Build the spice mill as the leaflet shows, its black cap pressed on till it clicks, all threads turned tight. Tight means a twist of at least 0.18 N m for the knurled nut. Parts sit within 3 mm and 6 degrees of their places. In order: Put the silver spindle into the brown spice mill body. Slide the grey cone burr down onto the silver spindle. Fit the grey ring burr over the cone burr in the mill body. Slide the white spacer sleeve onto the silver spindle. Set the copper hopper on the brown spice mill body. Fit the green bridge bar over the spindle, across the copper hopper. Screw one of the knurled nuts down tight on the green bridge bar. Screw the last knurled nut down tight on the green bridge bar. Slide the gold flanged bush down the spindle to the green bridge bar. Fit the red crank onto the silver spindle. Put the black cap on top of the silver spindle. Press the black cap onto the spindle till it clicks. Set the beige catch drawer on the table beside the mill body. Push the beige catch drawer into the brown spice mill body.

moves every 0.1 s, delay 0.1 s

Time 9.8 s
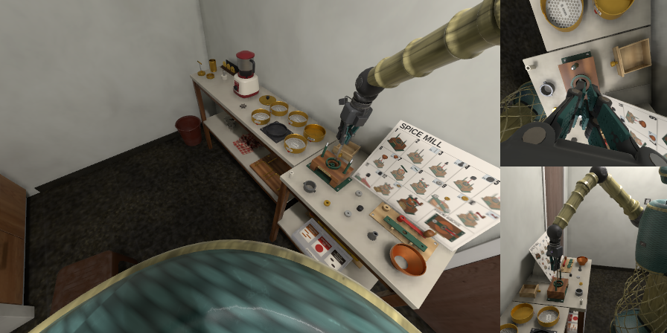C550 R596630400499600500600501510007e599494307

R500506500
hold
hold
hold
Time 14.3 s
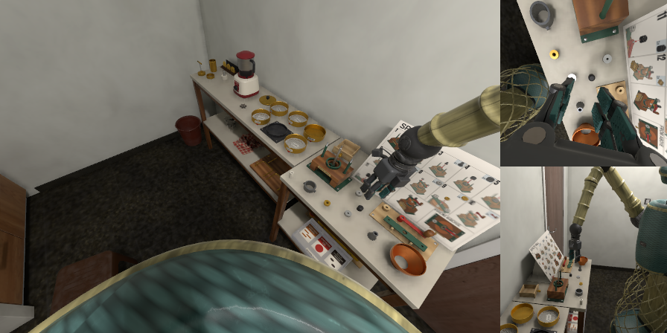C550 R611641341500600501600500509043e609478284

R513517449e508499491
R510522461499500500500e506506502
R507528474e504513515
R503533487e501520526
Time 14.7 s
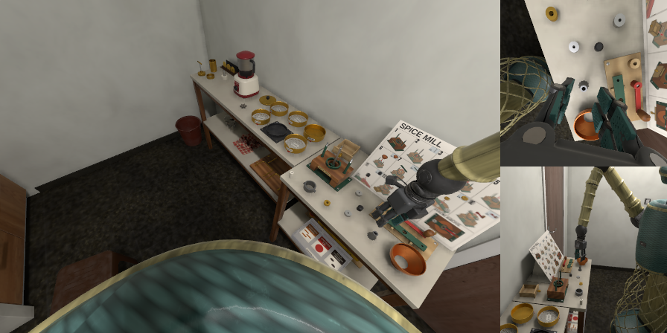C549 R617650322499600501600500509043e614478280

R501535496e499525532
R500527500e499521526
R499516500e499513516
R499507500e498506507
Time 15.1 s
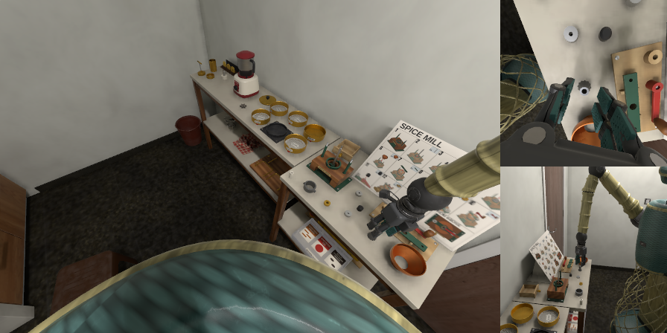C550 R617663319500600500600501509043e614487291

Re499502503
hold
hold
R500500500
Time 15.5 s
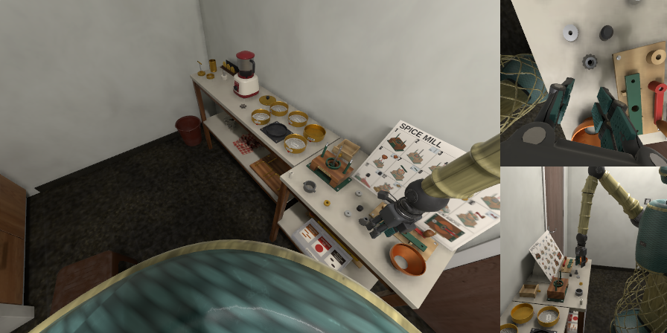C550 R617665319500600500600500509043e614489293

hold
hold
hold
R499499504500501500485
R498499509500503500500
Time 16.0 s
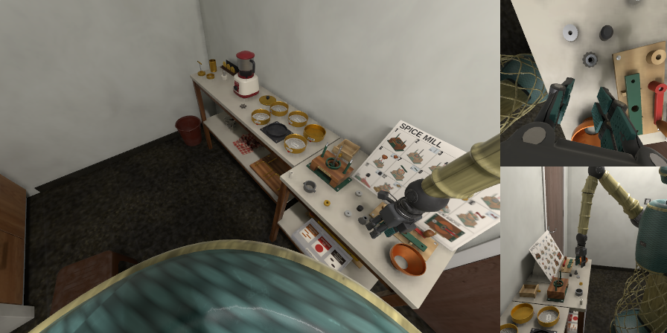C550 R617665319500600500600500509043e614489293

R497500516500508500500
R496500523500512500500
R495500526500514500500
R495500525500513500500
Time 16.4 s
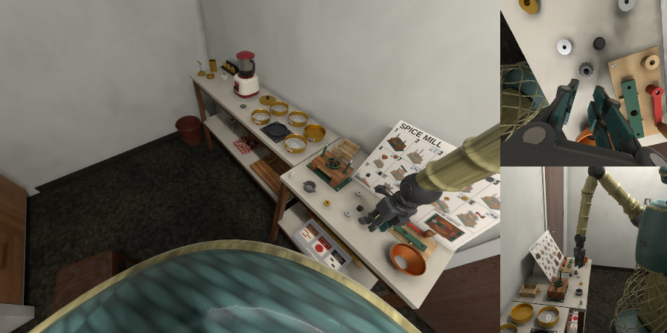C550 R616664326500600500600500498028e613490295

R496500518500509500500
R497500510500505500500
R499500506
hold
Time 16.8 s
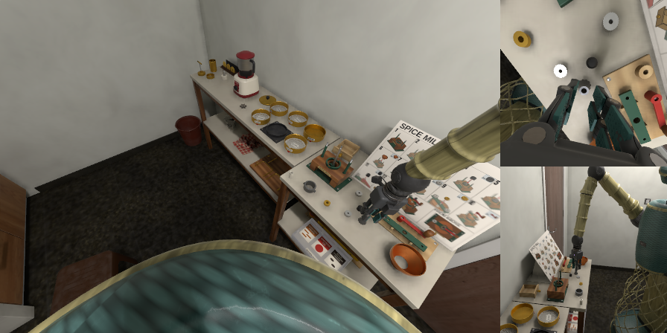C550 R614665334500600499599500484028e610491299

hold
hold
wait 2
R500500499
hold
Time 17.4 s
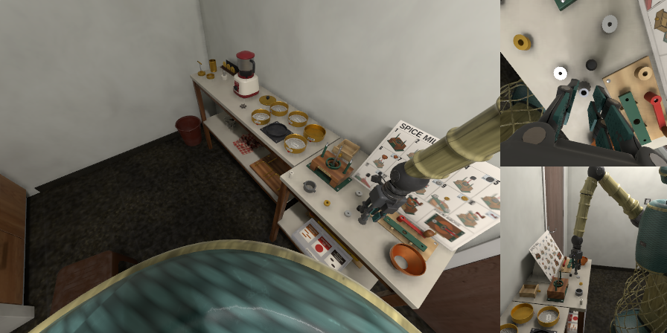C550 R614665334500600500599500483028e610492299

hold
hold
R500502500
R500506499
R500512498
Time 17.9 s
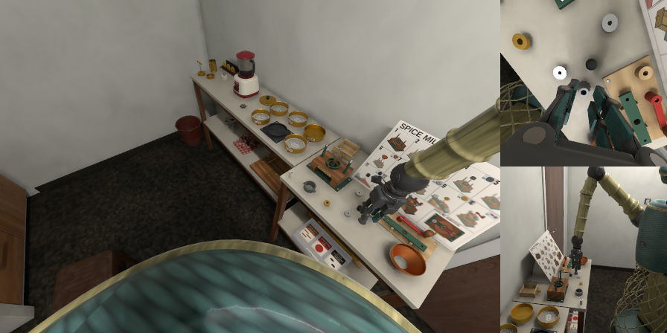C550 R615665334500600500599500483028e610492299

R500515498
R500513498
R500508500
hold
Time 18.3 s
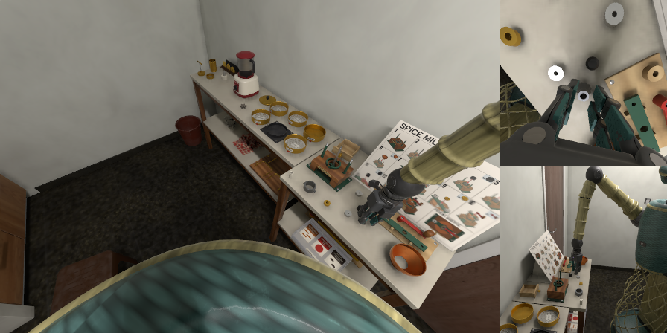C550 R615671333500600500599500483028e610496303

hold
R500500500501500500472
hold
hold
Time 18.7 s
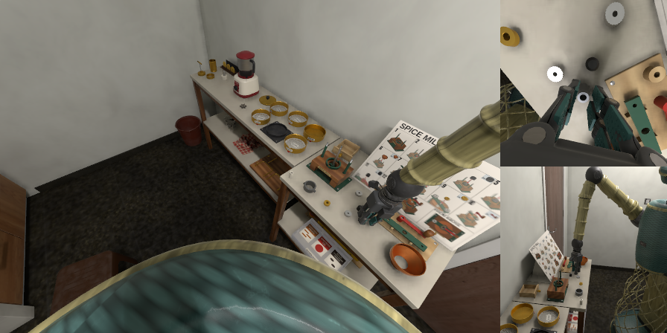C550 R615672334500600500599500483017e611497303

hold
hold
hold
R499494500
R499488500
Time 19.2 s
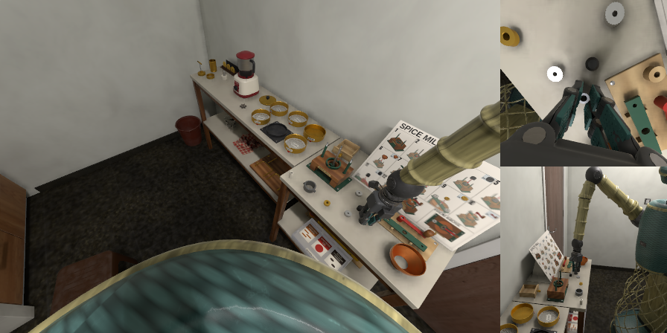C550 R615671334500600500599501483014e611497303

R499478503500498500500
R497468508500496500500
R494461518500493500500
R491459529499491500500
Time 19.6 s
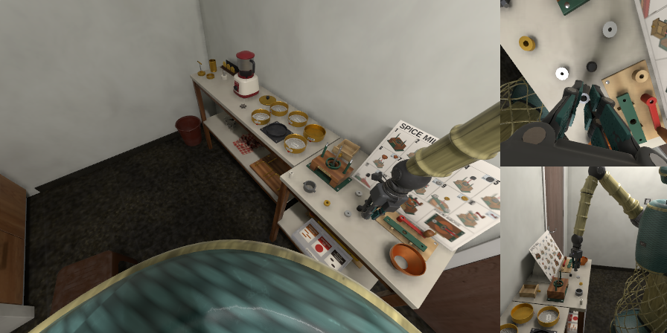C550 R614660336500600501599500488014e610490297

R488461540499490500500
R487465546500489500500
R486467548501488500500
R486467547501487500500
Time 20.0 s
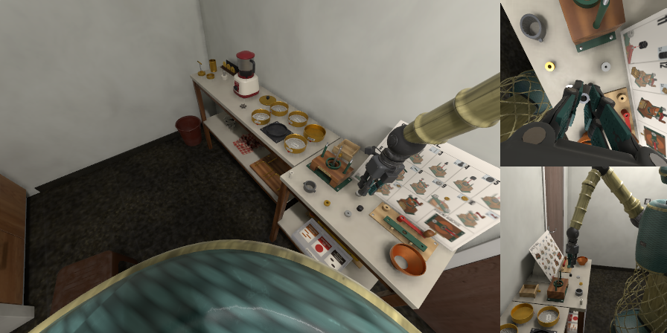C550 R609644354500600500600500504014e608483291

R486467547500487500500
R486467548500488500500
R486467548501488500500
R486469546501489500500
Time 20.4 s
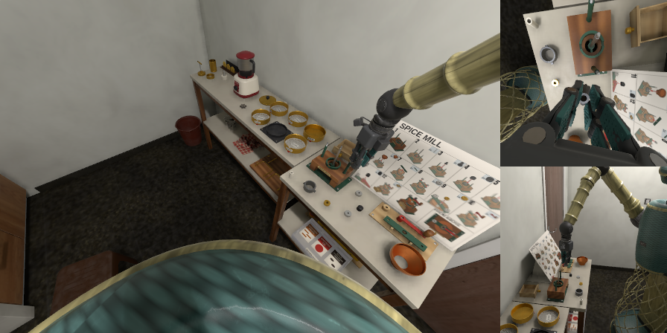C550 R602629375500600499597500523014e607483292

R487472540501491500500
R489477534500493500500
R492485526500495500500
R495495518501497500500
